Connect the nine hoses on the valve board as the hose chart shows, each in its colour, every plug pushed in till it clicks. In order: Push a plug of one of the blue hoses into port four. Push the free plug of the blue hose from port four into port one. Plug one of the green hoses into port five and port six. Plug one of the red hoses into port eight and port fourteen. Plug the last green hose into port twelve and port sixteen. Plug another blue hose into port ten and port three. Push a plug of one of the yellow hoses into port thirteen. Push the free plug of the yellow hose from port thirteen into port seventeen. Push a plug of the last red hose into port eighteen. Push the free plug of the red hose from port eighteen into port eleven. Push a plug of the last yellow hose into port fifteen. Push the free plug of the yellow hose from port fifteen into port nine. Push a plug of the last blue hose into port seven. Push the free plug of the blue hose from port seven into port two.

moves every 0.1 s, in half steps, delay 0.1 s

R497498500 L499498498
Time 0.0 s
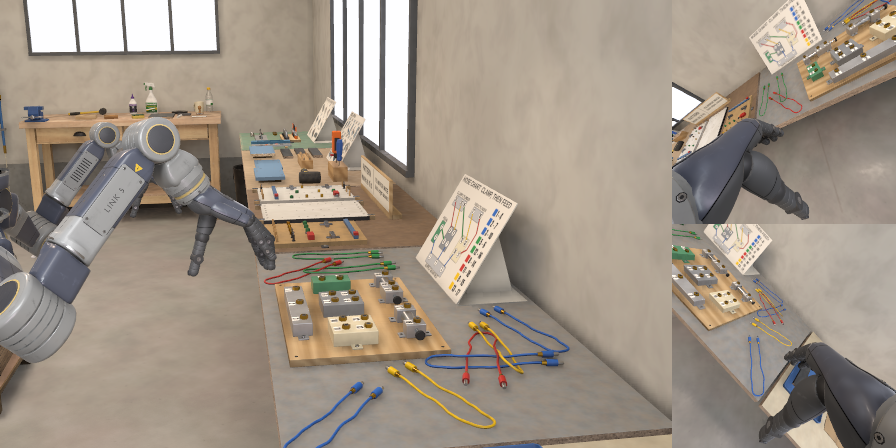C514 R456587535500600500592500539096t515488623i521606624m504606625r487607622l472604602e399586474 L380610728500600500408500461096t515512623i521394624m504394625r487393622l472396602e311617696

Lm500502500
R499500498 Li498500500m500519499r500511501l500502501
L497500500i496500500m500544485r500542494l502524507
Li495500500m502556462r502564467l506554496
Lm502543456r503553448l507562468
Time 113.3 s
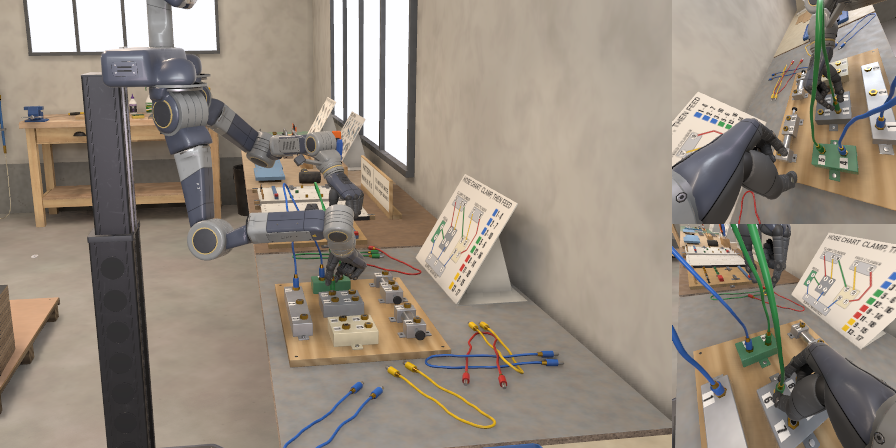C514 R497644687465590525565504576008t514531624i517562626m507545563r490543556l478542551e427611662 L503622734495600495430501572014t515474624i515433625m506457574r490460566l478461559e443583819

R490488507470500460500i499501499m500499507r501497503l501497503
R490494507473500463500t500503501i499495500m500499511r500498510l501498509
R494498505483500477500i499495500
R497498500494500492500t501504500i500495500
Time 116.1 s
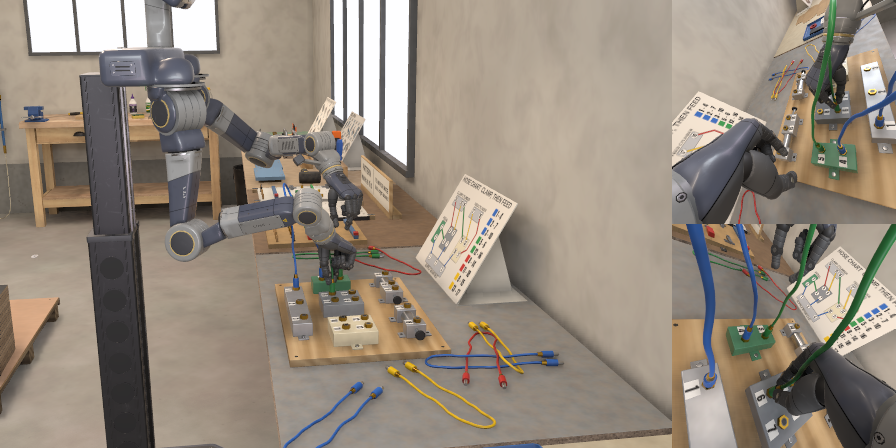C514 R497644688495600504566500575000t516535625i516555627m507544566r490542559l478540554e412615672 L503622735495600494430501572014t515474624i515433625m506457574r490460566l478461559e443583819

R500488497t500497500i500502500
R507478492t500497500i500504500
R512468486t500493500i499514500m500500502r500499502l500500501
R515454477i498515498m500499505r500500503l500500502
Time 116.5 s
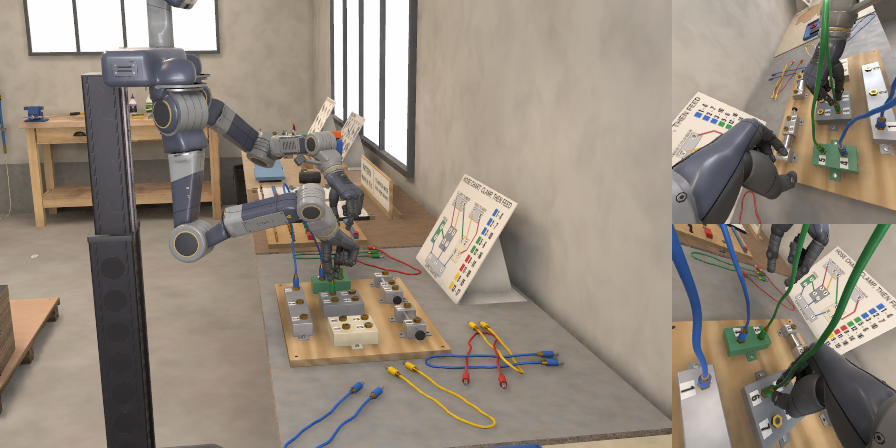C514 R498642687494600504566501575002t516532625i517554626m507544566r490542559l478540554e414615671 L503622734495600494430501572014t515474624i515433625m506457574r490460566l478461559e443583819

R516442471t499496499i498511498m500500506r500501504l500500503 L496498501
R507446475i499504499m500500502r500501503l500500503 L492486509
R494450482m499500502r500500502e519492476 L483470520502496499500
R484432482i500499500m499500502r500499502l500500502e522490472 L467448539505490496500
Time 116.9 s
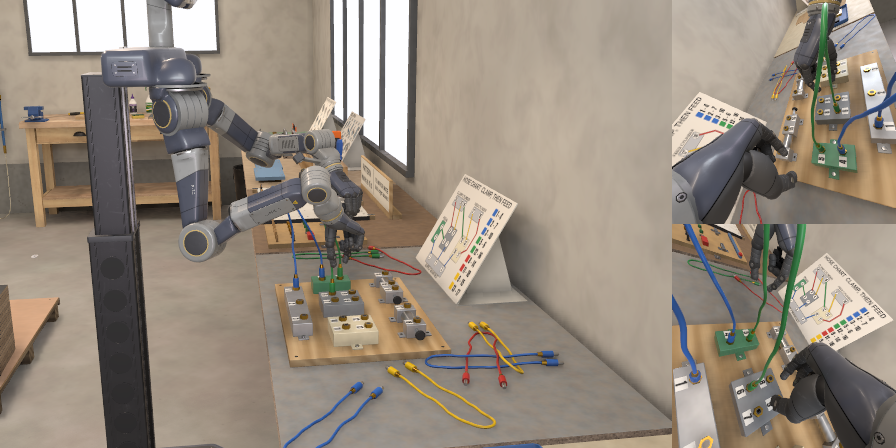C514 R501629681494600504566501575014t515527624i515568625m507544571r490542563l478540557e421613665 L502620736495600495430500571014t515474624i515433625m506457574r490460566l478461559e442583820

R479408478e534484465 L455436558508484494500
R479392478m500500502 L456440575515472489500
R482386479r500499502l501499501 L462458587521462487500
R488382484e562454425 L477492594525456487500
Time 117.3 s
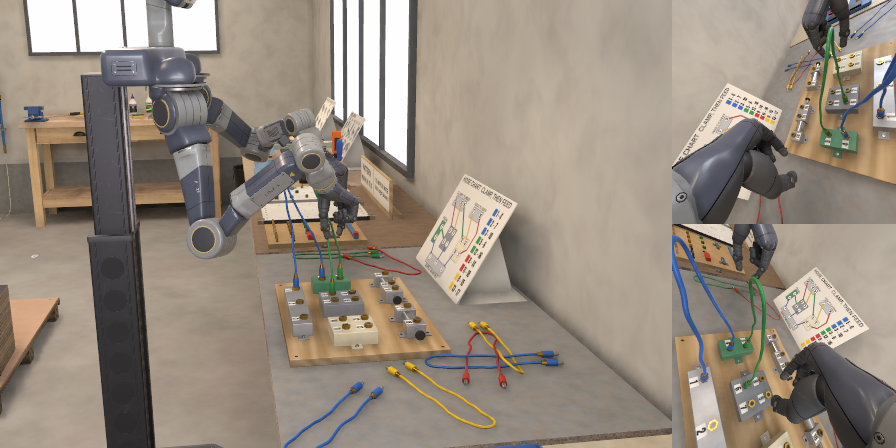C514 R497608676495600504566501575014t515527624i515567625m506543573r490541565l478540558e428610658 L494607750502600503419500558014t515473624i515433625m506457574r490460566l478461559e437581828

R495384494500498500500e559434402 L495526595528452487500
R507394510498494497500e557420406 L511558586529450489500
R521408532496490491500e558414423 L522578578530452493500
R538438559491484484500e553418444 L526584570529454496500e506518481
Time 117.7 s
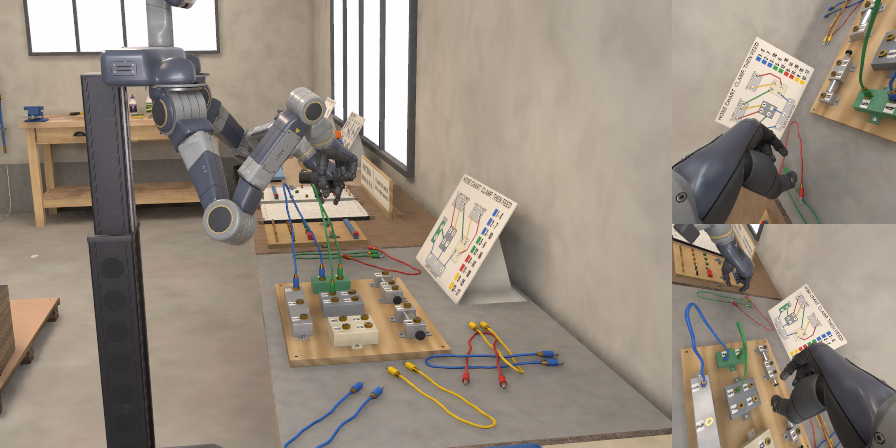C514 R498584677497600502564501577014t515527624i515567625m506543574r490540566l479539559e441596639 L494615770506597524403500526014t515473624i515433625m506457574r490460566l478461559e429583832

R552470578488476477500e551436475 L525580561526460495500e513516478
R561502589486472471500e544470510 L519560546520472497500
R560524592487472465500e536496533 L511536532512482499500
R554530587488470464500 L503516518506492498500
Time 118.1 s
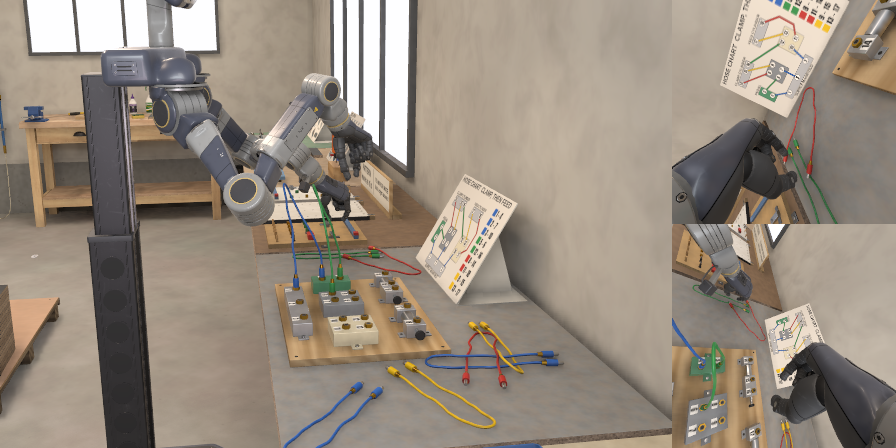C514 R511580694515599493549499587014t515527624i515567625m506543574r490540566l479539559e453582633 L500629783499591541400500500014t515473624i515433625m506457574r490460566l478461559e430586829

R548526576490470463500
R535516554492476469500
R519508533496484478500
R508504514499492488500
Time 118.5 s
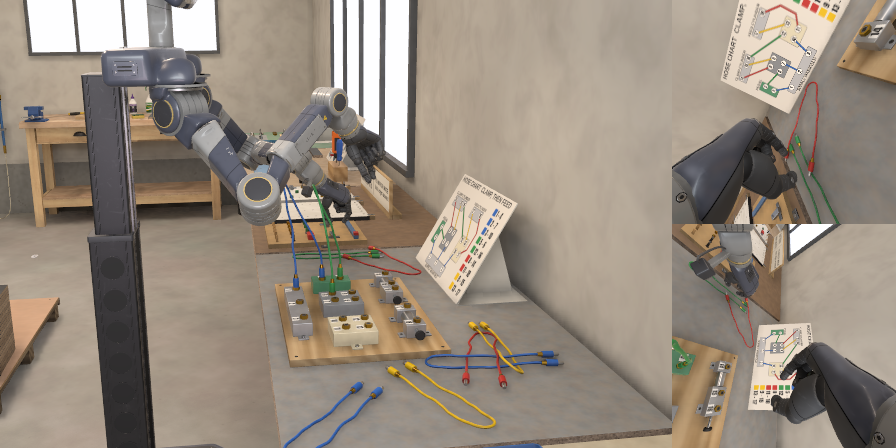C514 R521584708539592491530497595014t515527624i515567625m506543574r490540566l479539559e457583639 L500631784499591542400500498014t515473624i515433625m506457574r490460566l478461559e431587828

L499500498
hold
hold
hold
hold
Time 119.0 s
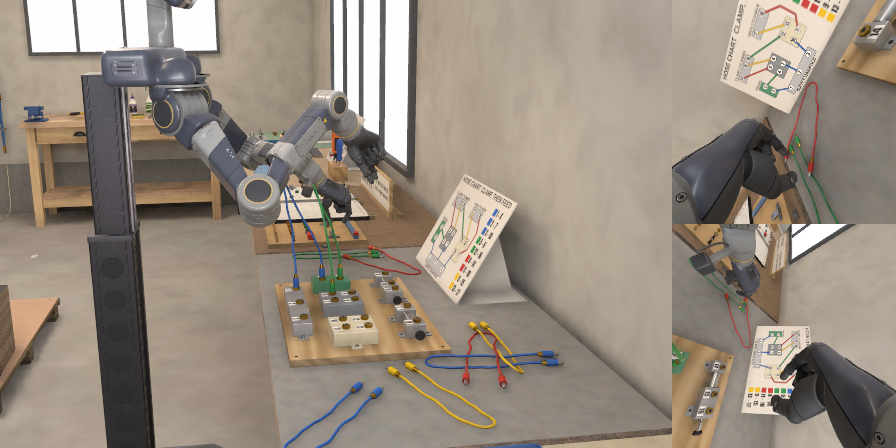C514 R522584709542591492528496596014t515527624i515567625m506543574r490540566l479539559e457584640 L500631784499591543400500498014t515473624i515433625m506457574r490460566l478461559e431587828

hold
L499500498
hold
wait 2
B503500500
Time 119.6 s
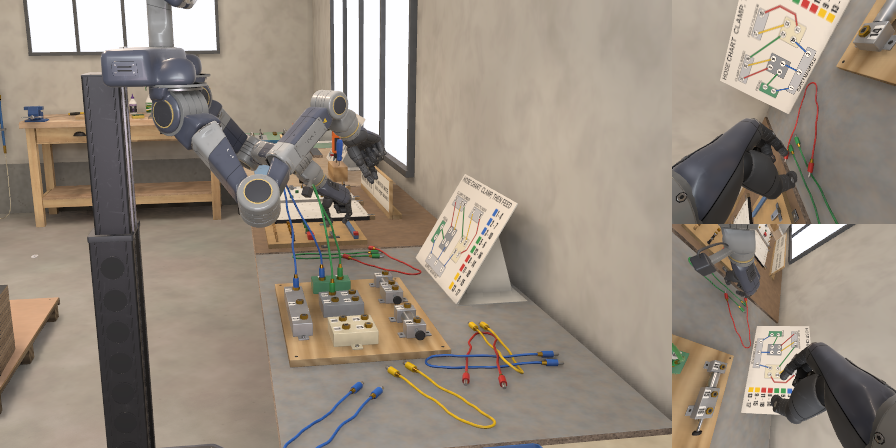C514 R522584709542590492528496596014t515527624i515567625m506543574r490540566l479539559e457585640 L500631784499591542400500498014t515473624i515433625m506457574r490460566l478461559e431587828

B512500500
B524500500
R507504502500498500500 B535500500
B542501501
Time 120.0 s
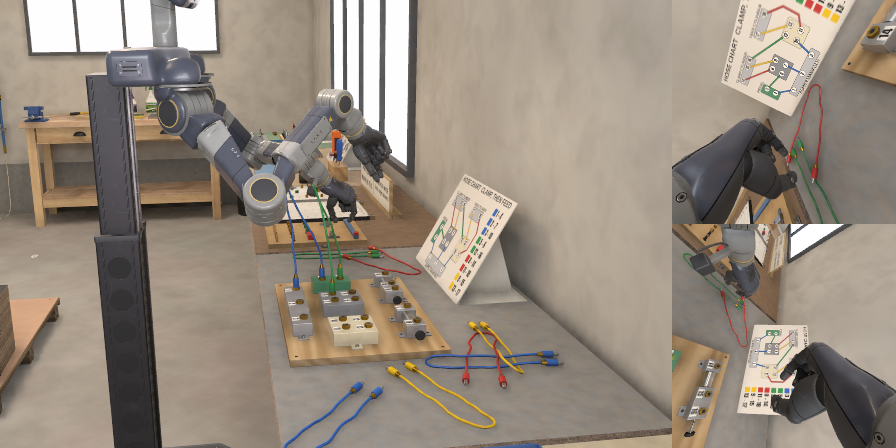C514 R527584710542590492528496596014t515527624i515567625m506543574r490540566l479539559e462585641 L506630785500591543400501498014t515473624i515433625m506457574r490460566l478461559e436587828

R508504501 B544501501
B541500500
B534500500
B523500500
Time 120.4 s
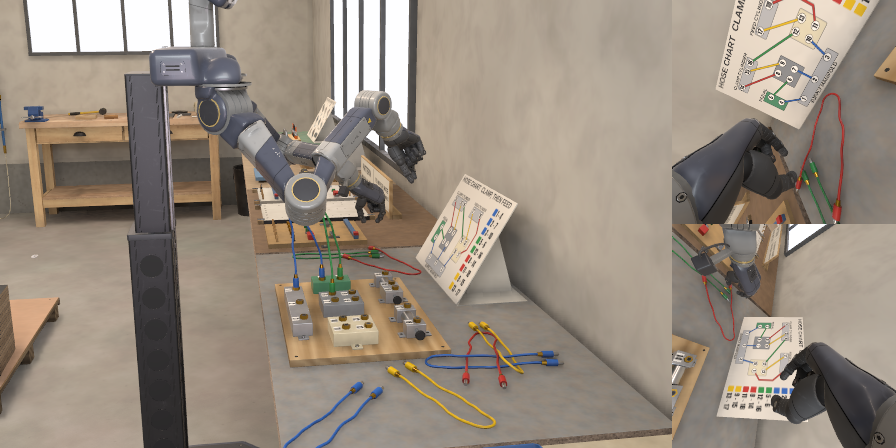C514 R547585713542591492527496596014t515527624i515567625m506543574r490540566l479539559e481585644 L525632788499591542400500498014t515473624i515433625m506457574r490460566l478461559e454587831

B511500500
hold
hold
hold
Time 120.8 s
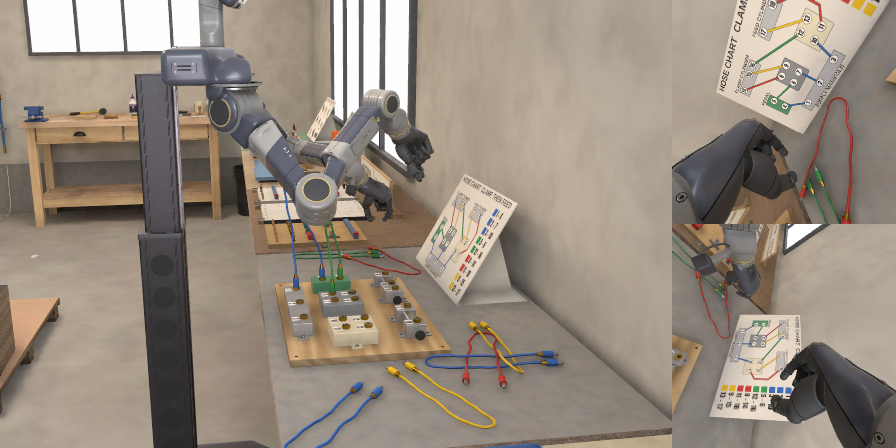C514 R552584714542590492527496596014t515527624i515567625m506543574r490540566l479539559e487585645 L530631788499591542400500498014t515473624i515433625m506457574r490460566l478461559e460587833

hold
hold
hold
hold
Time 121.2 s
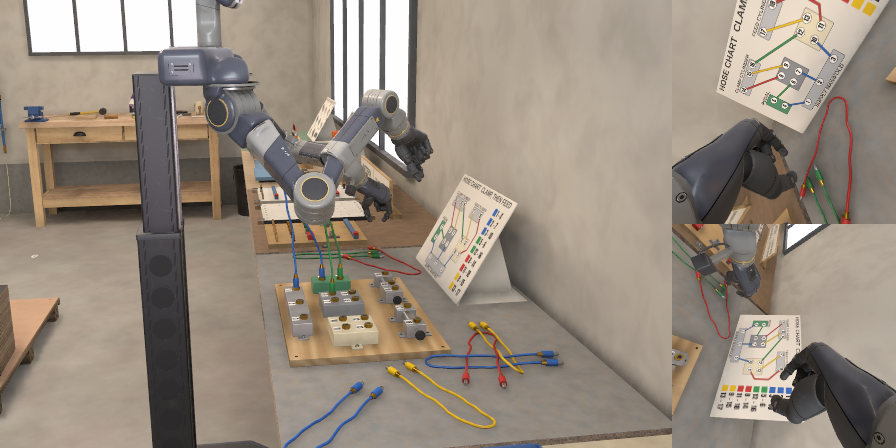C514 R552585714542590492527496596014t515527624i515567625m506543574r490540566l479539559e487585645 L530631789499591542400500498014t515473624i515433625m506457574r490460566l478461559e460587832

hold
hold
R504502509500494493500 L497506512504492499500
R515508521498488484500 L500516530509484498500
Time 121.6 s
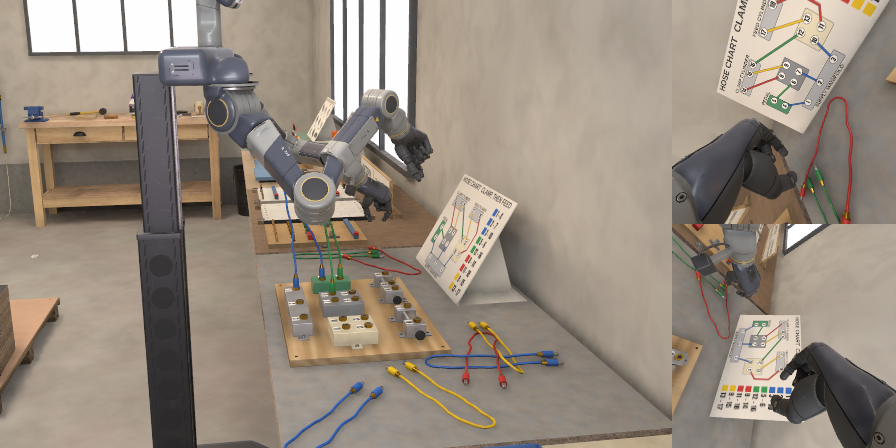C514 R552584714543590492527495596014t515527624i515567625m506543574r490540566l479539559e487585645 L530631789499590543400501497014t515473624i515433625m506457574r490460566l478461559e460587832

R530526538498482477500 L499530553516474498500
R541544552498476470500 L497542574522464499500
R543560555498476467500 L498550586526458501500e511508482
R539568550500478470500 L499554590527456503500e518506477
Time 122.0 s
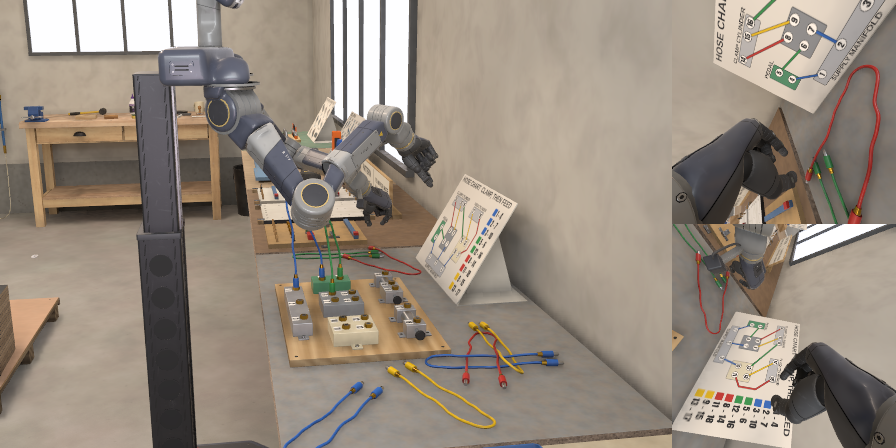C514 R560591723560580499511494599014t515527624i515567625m506543574r490540566l479539559e486589648 L530639803489584553403503474014t515473624i515433625m506457574r490460566l478461559e460589830

R528560534501484477500 L500556584525458504500e522508469
R514542519501490484500 L498556571522462506500e526510464
R505520506 L498544548516472505500
R498506501 L497532527511482502500
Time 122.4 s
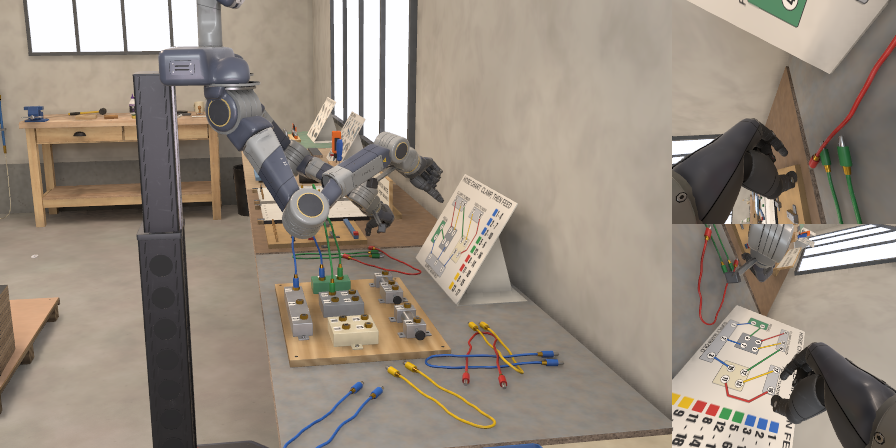C514 R567602730570571505500493600014t515527624i515567625m506543574r490540566l479539559e481595652 L529649819470574560414506449014t515473624i515433625m506457574r490460566l478461559e464591824

L498516511
hold
L498498501
hold
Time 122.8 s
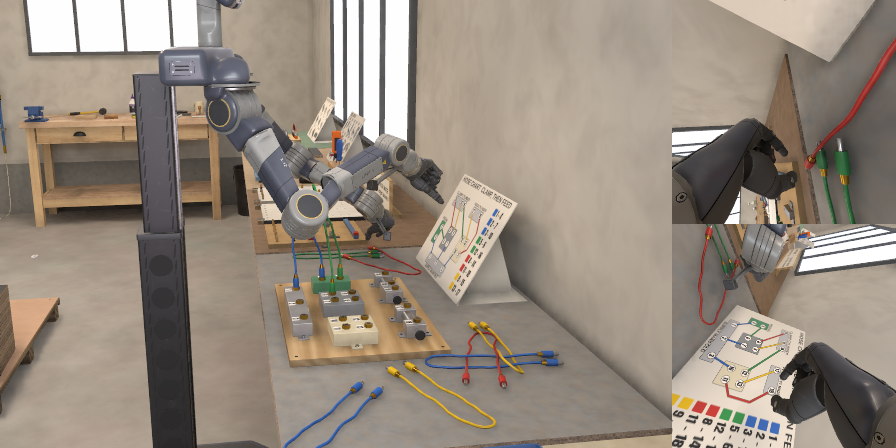C514 R567603730571571506499493600014t515527624i515567625m506543574r490540566l479539559e481595652 L529654822464570561418508443014t515473624i515433625m506457574r490460566l478461559e466592821

L497498500500500500500
hold
R499498498
R499498498
R499498498
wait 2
L497520502500502500500
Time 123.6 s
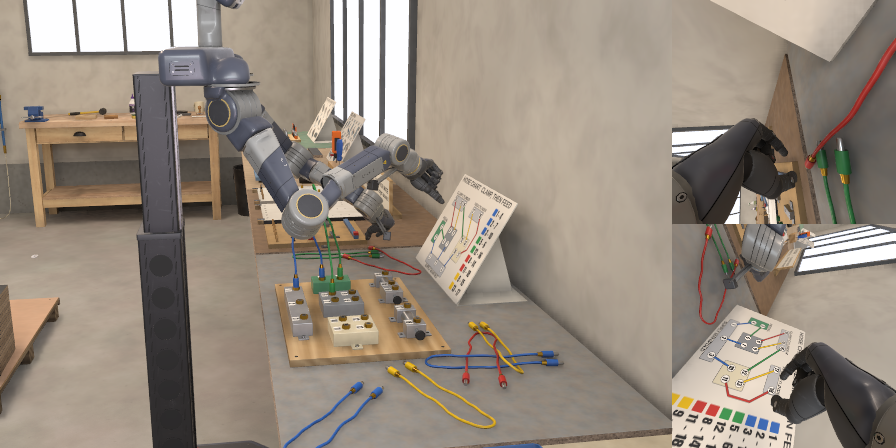C514 R567603730571571506499493600014t515527624i515567625m506543574r490540566l479539559e481595652 L529654823464570561418508443014t515473624i515433625m506457574r490460566l478461559e466592821

L496538505500504500500
L495542504
L494540502500502500500t500496500i500504500
L496534501t500495500i500505500
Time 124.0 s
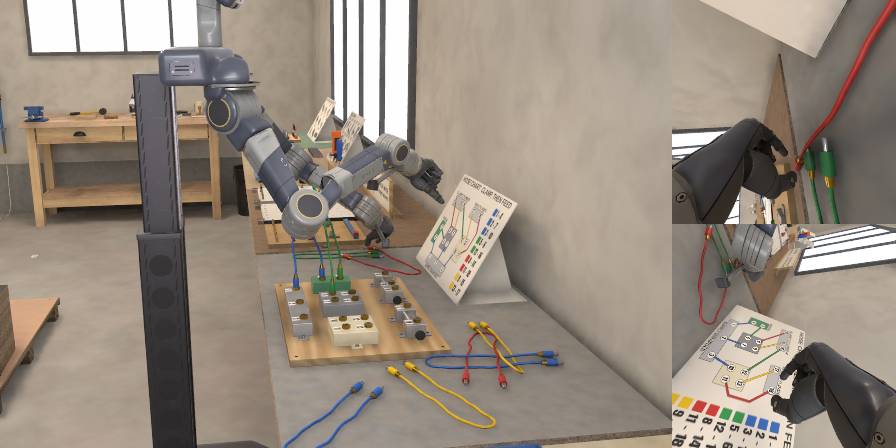C514 R567603730571571506499493600014t515527624i515567625m506543574r490540566l479539559e481595652 L529660823465570562417508444014t515473624i515433625m506457574r490460566l478461559e466594819

L497526500i500505500
L497514500t502496500i501506500
L497510502t504496500i501505500
Lt504495500i501506500
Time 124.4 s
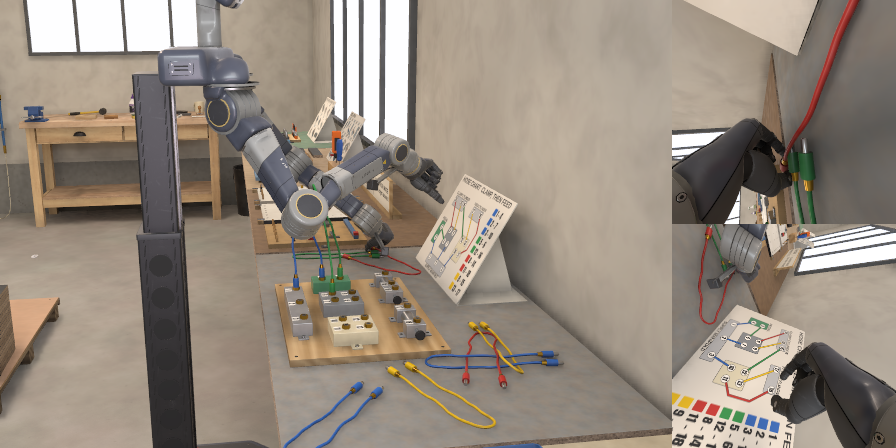C514 R567602730571571506499493600014t515527624i515567625m506543574r490540566l479539559e481595652 L529665823465570563417508445008t511470624i515437626m506457574r490460566l478461559e466595816

Lt504494500i501508499
Li501508499
L493510500t503495500i501509499
L493500500t504493498i502510497l501500500
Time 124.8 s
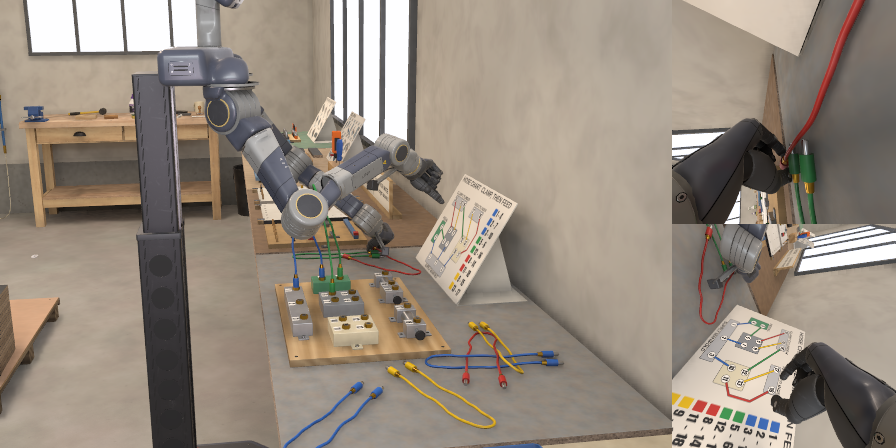C514 R567603730571571506499492600014t515527624i515567625m506543574r490540566l479539559e481595652 L529665823466570563417509445003t512466625i515440626m506457574r490460566l478461559e466595816

R497498500 L493486500t505480492i504522490m500500497r500500498l501499498
R495490489 L497470500497502502500t506469485i507533482r500500497e502488516
R492482472 L503454498498504504500t504477489i505522488m500500497l501500497e507482520
R485476446 L507432490498506507500t503488495i502511495m500500497r500500497l501500498e509478523
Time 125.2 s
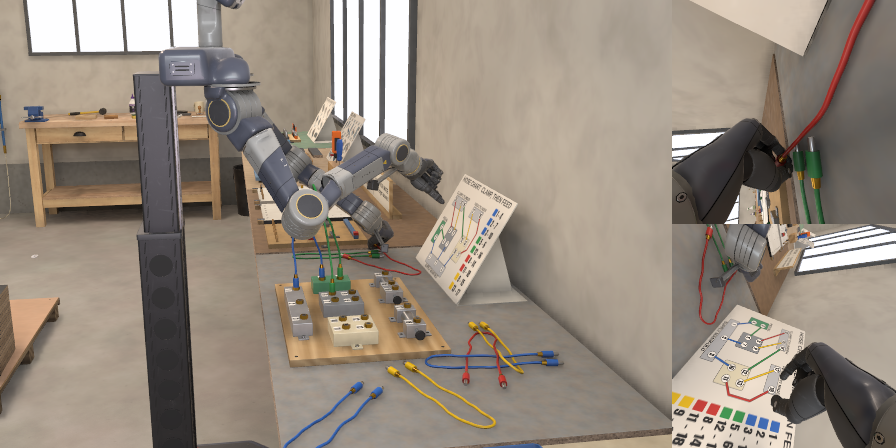C514 R567603730571571506499493600014t515527624i515567625m506543574r490540566l479539559e481595652 L528663823465570562417508445000t515460623i517450623m506457573r490460565l479461558e465594819

R480474423 L508410487496506508500t503491497i501509496m500500497r500500497l501500498e512472526
R479480407 L509396486497508510500t503490497i502509496m500500497l500500498e516464528
R478490399 L512394486495510511500t503486495i502513494m500500497r500500497l500500498e522462523
R479502397 L513394488495510511500t503482493i503516492m500500497l500500498e524460519
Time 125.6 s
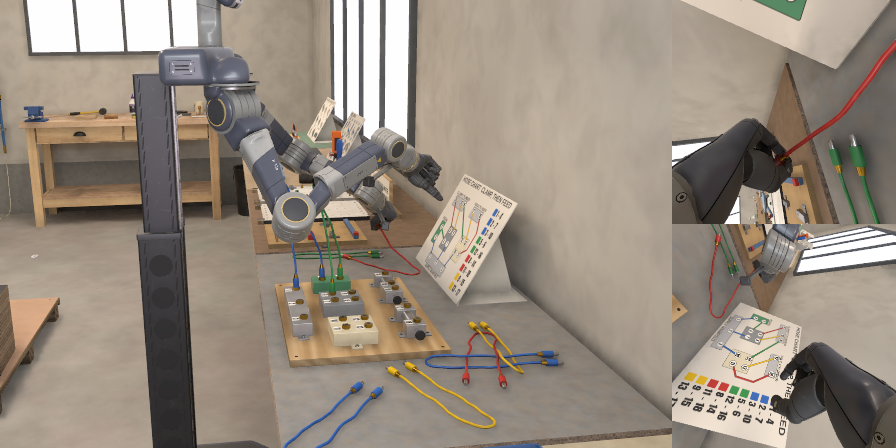C514 R563597714571570506499493600014t515527624i515567625m506543574r490540566l479539559e473596645 L531644821465570562413501450000t514460623i517450623m506457569r490460561l479460555e467588825

R478510399500500500500 L513394488495508511500t504479491i504519490m500500497r500499497l500499498e528456514
R478520402 L512394486497508512500t505477489i505522488m500500497l500499498e532454509
R479532404 L511394485498510511500t505474487i505525486r500499498e532452506
R481544410 L514394485497510510500t506473486i506526485m500499498r500499498l500499499e532450504
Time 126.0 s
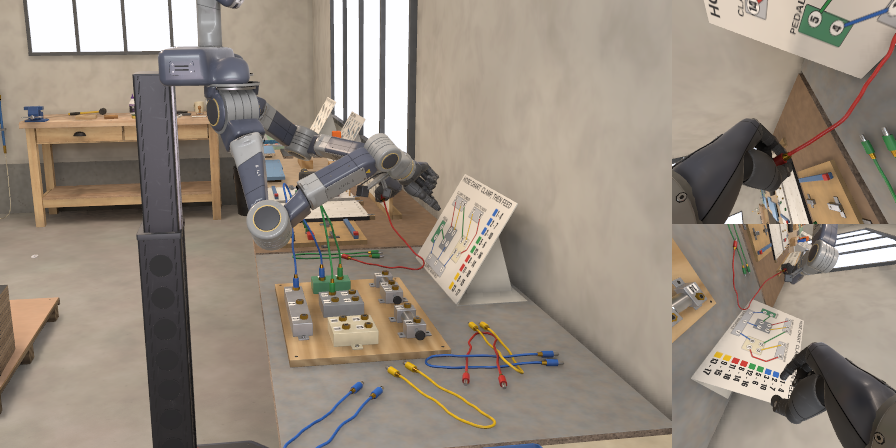C514 R559599691571570506499492600014t515527624i515567625m506543574r490540566l479539559e461599640 L534620818463569563410492456000t513459622i517451623m506456565r490459558l478460553e473578829

R480556418 L515396484495508511500t506472486i506527484l500499499e535446497
R484570430 L519404479494510512500m500499499r500499499e539444489
R486582443 L524412475495510514500t507474487i505524486m500499499r500499499
R489586461 L529418472495512514500t506482493i503517492l500499499e541442475
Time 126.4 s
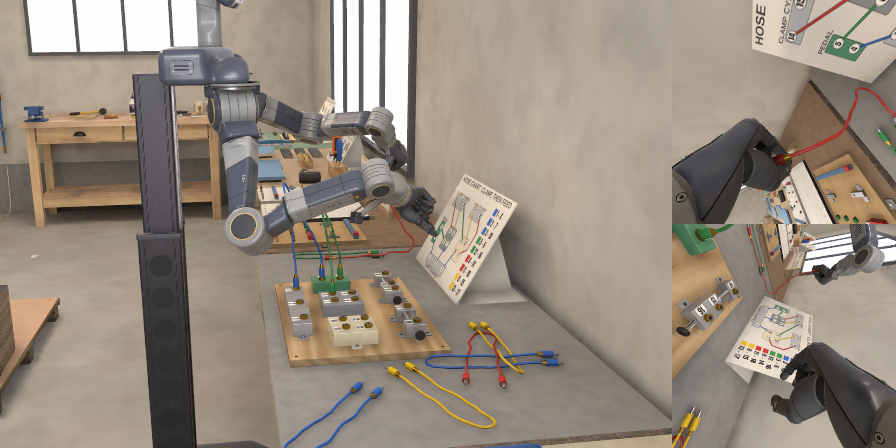C514 R555612673571570506499492600014t515527624i515567625m506543574r490540566l479539559e450603642 L538598814463568563408483464000t512458622i517451623m506455563r490458556l478458551e480567829

R493584473 L534424468495512514500t506489497i502510496m500499499r499499499e540434470
R495566486 L534426465497512512500t505489496e537436466
R496542495 L534426465495512511500t504488496i501512495e535438460
R496520498 L532424466494512512500
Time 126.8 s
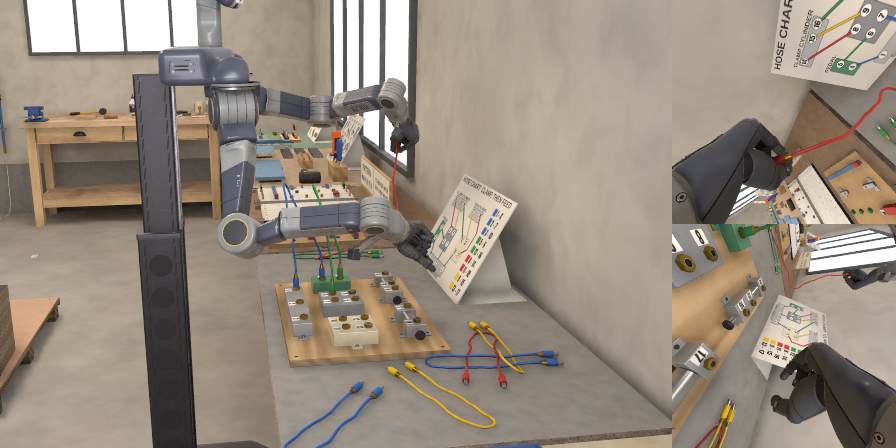C514 R554630666571570506499492600014t515527624i515567625m506543574r490540566l479539559e446606647 L545580806461566565408472473000t514459623i518450624m506454562r490457556l478458550e489553822

L532424466494512512500m500501500
L532426466495512514500t505485495i503514494
L532426466495512514500t504486495i502512495
L531426465494512512500t505485494i503514494
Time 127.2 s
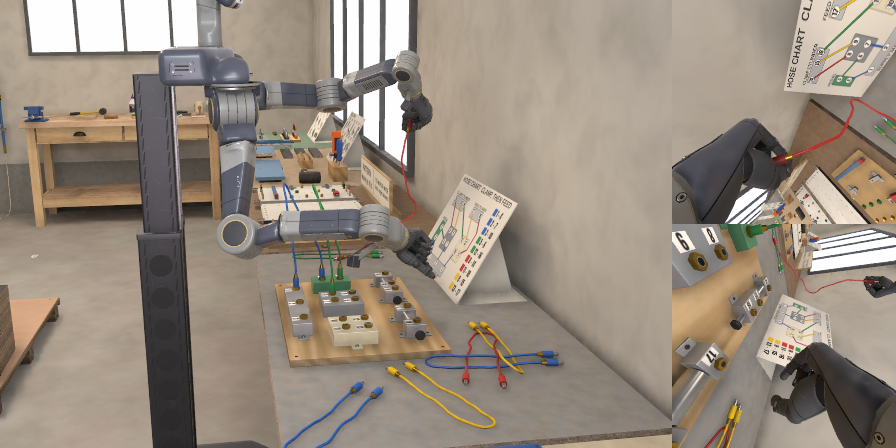C514 R553632666571570506499492600014t515527624i515567625m506543574r490540566l479539559e446607648 L553564799461565565409462483000t513459623i517450624m507455562r489457555l478457550e495540811

L530428466494512512500t504487495i502513495
L516440468495512511500t504483493i503516492
L498456470496510508500t505480491i504519490
L468484474498506504500t505482492i504518491e497476502
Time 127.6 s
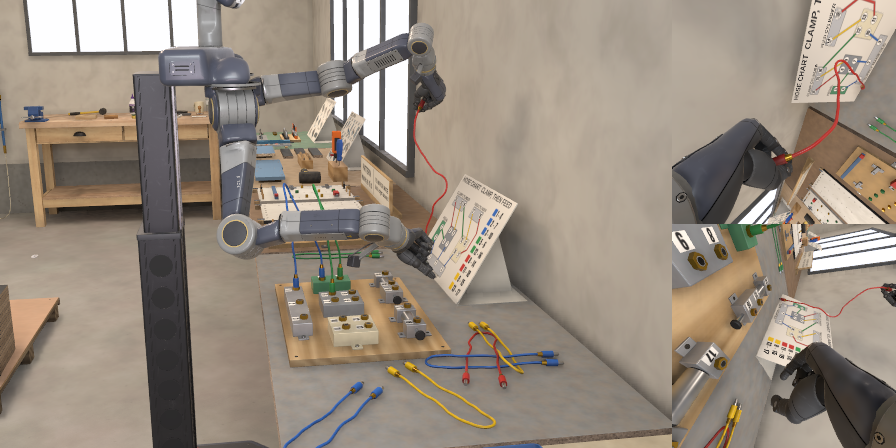C514 R553632666571570506499492600014t515527624i515567625m506543574r490540566l479539559e446607648 L560549790460563566412453493000t513459623i517450625m507455562r489457555l478457550e498528796

L439510478t505487495i502512495e485464551
L420530482500500500500t505485494i503513494e474454569
L407540481498500501500t505482493i503517492e472456560
L406542480t504479491i501521489e474466546
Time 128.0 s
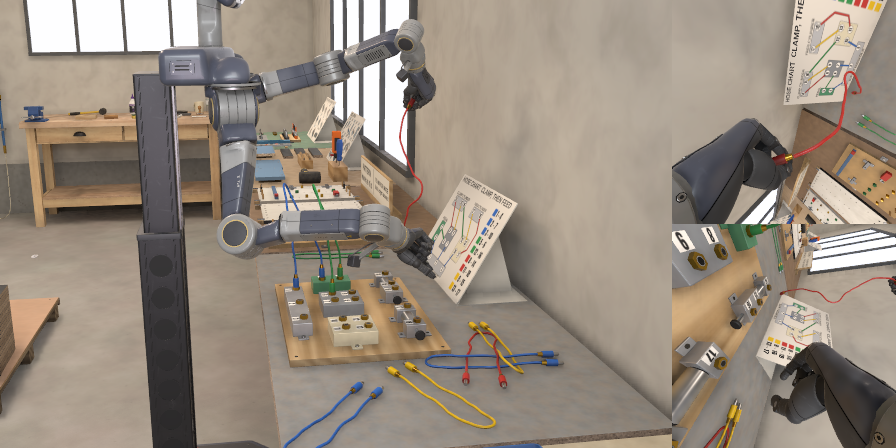C514 R553632666571570506499492600014t515527624i515567625m506543574r490540566l479539559e446606648 L549549784462563567413451496000t514459623i520450625m506455562r489457555l478457550e494520804

L407542479t504477489i498522487e480476534
L412550478t507475487i502526484e487490527
L419552480t510472485i505529482e495502516
L448534491i506528483e499506508
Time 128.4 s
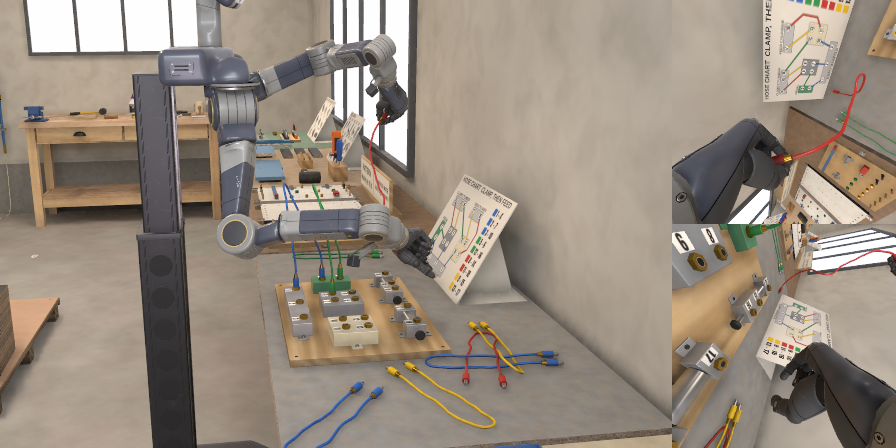C514 R553632666571570506499492600014t515527624i515567625m506543574r490540566l479539559e446606648 L530559779462563568413451497000t510457622i518452624m506455562r489457555l478457550e490514812

L480512500e501504502
Lt512473485
L498500501500498503500t511479490i504521488
Lt512482492i504519490
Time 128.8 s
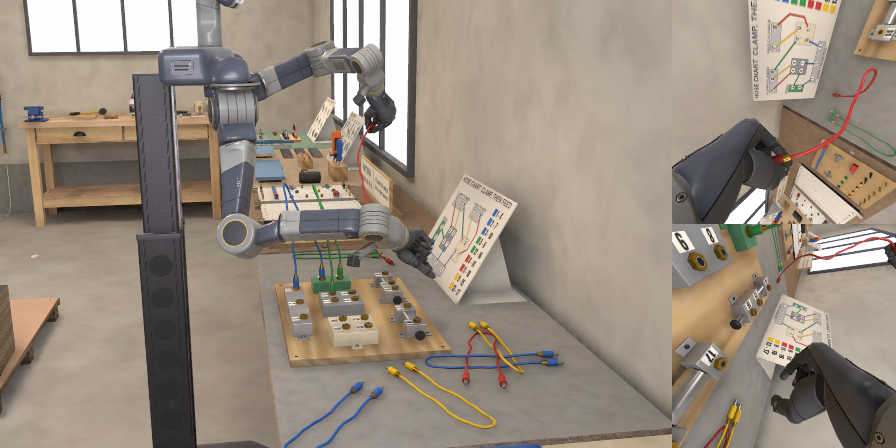C514 R553632666571570506499492600014t515527624i515567625m506543574r490540566l479539559e446606648 L523563778461563567413451496000t510456622i517452624m506455562r489457555l478457550e489515814

L497500502500500500500
Lt511481492
L497498502i504518491
Lt512480491
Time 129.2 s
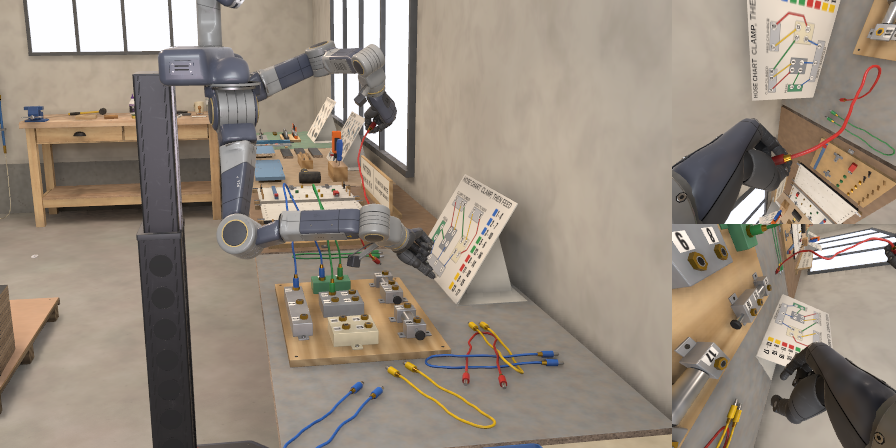C514 R553632666571570506499492600014t515527624i515567625m506543574r490540566l479539559e446606648 L524563778460563567414450496000t511458622i517452624m506455562r489457555l478457550e489515814

Lt512479491
R498498504
hold
L497498502
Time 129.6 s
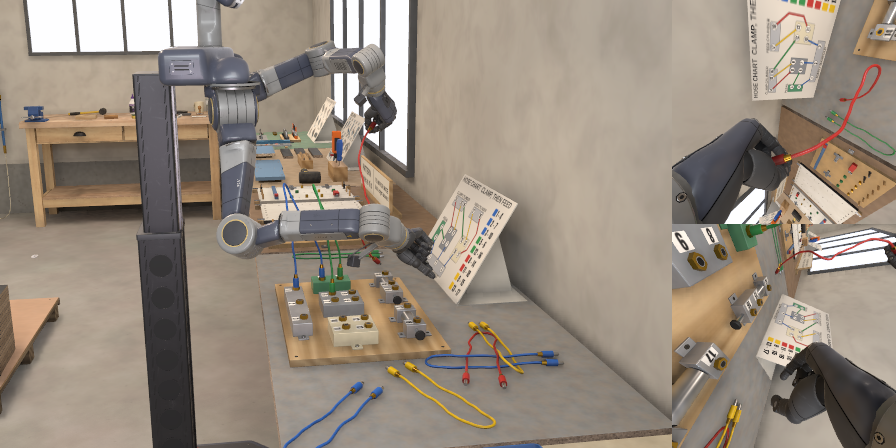C514 R553632666571570506499492600014t515527624i515567625m506543574r490540566l479539559e446606648 L524563778460563567414450496000t511458622i517451624m506455562r489457555l478457550e489515814

hold
hold
L467532492t512480491e496492501
L437566485e494486499
L424576484t512478490i504520489e499494496
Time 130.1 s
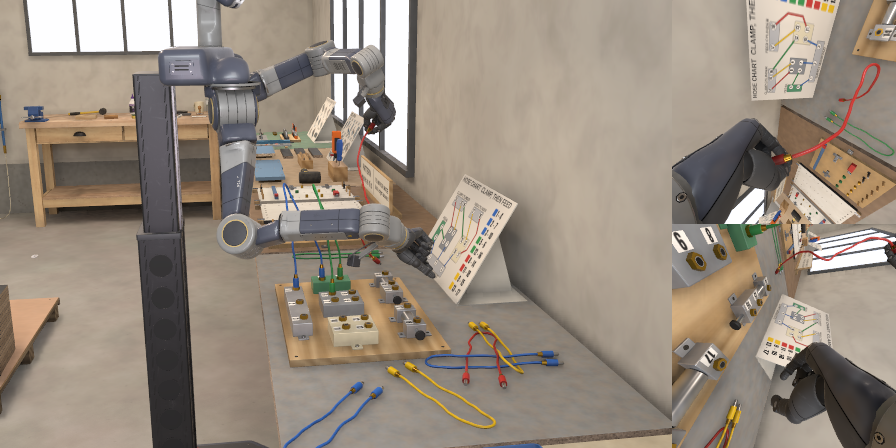C514 R553632666571570506499492600014t515527624i515567625m506543574r490540566l479539559e446607648 L521566777460563567414450496000t511458622i517451624m506455562r489457555l478457550e489514814

L424576481t513475488i505523487e510514493
L426578480t513472486i506526485m500500501e513516483
L427578482t514470484i506527484e514512475
L427578482e519524471
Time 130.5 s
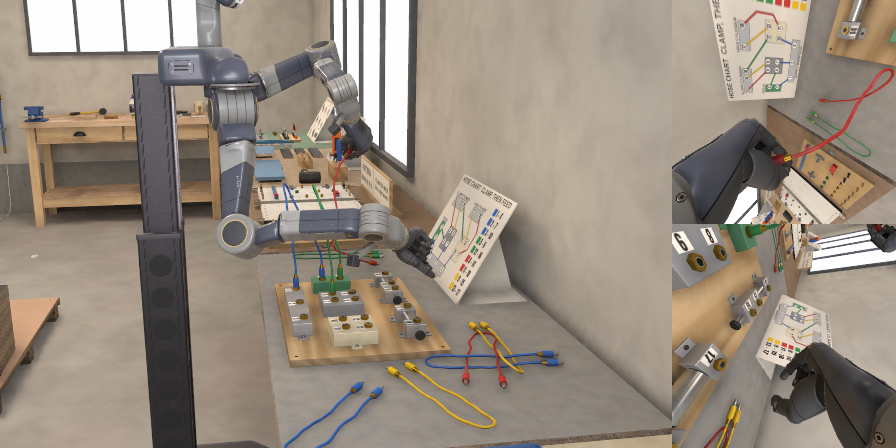C514 R553632666571570506499492600014t515527624i515567625m506543574r490540566l479539559e446607648 L507581773461563567413450496000t511458622i517452624m506455562r489457555l478457550e490515811

L427578482e520524463
L430574482e518520454
L434568484e519530459
L449552488e515534467
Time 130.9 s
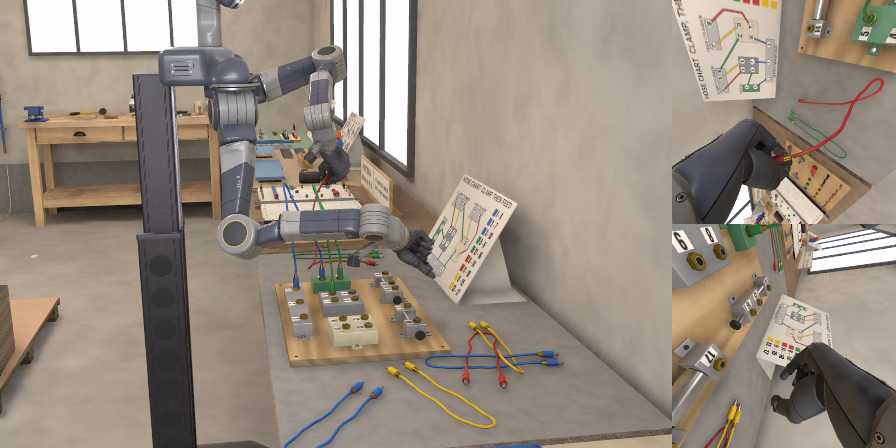C514 R553632666571570506499492600014t515527624i515567625m506543574r490540566l479539559e446607648 L489601769460562567414450496000t511457622i517452624m506455563r489457555l478457550e494519803

L467534492
L482518496t514473486i505524486
Lt514480491i503518491
hold
